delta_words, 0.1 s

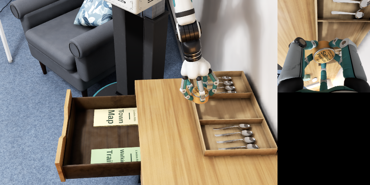R 227 763 804, 26 95 -18, 60 -30 -74, 59, tips 0 -38 146, 35 -12 146, 22 30 146, -22 30 146, -35 -12 146. Camera 1008, 0 69 73, 100 0 0

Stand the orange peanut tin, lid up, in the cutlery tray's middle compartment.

R right 55 up 1 away 4 ccw 1 close 15t500517493i479507491m486481491r515481490l522507490
